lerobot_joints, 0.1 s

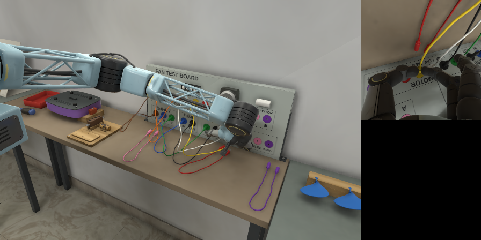R joints 5 105 -80 87 -32 -94 10, 740 -493 64, 70 15 -70, 14 93 34, 5, tips 0 -17 158, 30 90 178, 0 11 161, -30 103 173. Torso joints 645. Camera -171 -590 601, 84 29 -45, 34 -94 2
{"j1.pos": 4.8, "j2.pos": 104.8, "j3.pos": -80.3, "j4.pos": 86.6, "j5.pos": -31.8, "j6.pos": -94.2, "j7.pos": 9.8, "grip.pos": 3, "thumb_x.pos": 0.0, "thumb_y.pos": -17.2, "thumb_z.pos": 158.0, "index_x.pos": 30.3, "index_y.pos": 90.0, "index_z.pos": 178.1, "middle_x.pos": 0.0, "middle_y.pos": 10.7, "middle_z.pos": 161.2, "ring_x.pos": -30.3, "ring_y.pos": 103.4, "ring_z.pos": 172.9, "t1.pos": 644.5}

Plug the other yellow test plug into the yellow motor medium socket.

{"j1.pos": 4.8, "j2.pos": 104.7, "j3.pos": -80.3, "j4.pos": 85.8, "j5.pos": -31.9, "j6.pos": -93.4, "j7.pos": 10.3, "grip.pos": 0, "thumb_x.pos": 0.0, "thumb_y.pos": -7.1, "thumb_z.pos": 151.1, "index_x.pos": 30.3, "index_y.pos": 92.7, "index_z.pos": 177.3, "middle_x.pos": 0.0, "middle_y.pos": -4.3, "middle_z.pos": 152.1, "ring_x.pos": -30.3, "ring_y.pos": 104.0, "ring_z.pos": 172.6, "t1.pos": 644.5}
